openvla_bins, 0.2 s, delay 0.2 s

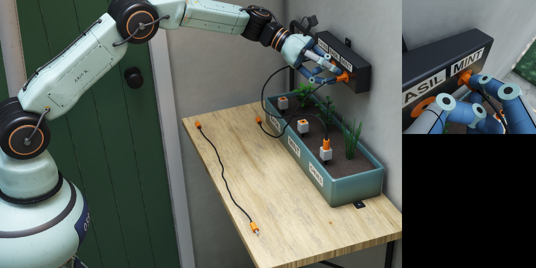R 341 -155 1491, 79 55 -26, -61 68 -40, 22, tips 0 27 98, 12 2 147, -9 15 148. Camera 985, -8 -84 -54

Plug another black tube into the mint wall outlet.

128 128 128 128 128 128 31 128 128 129 127 125 127 129 130 128
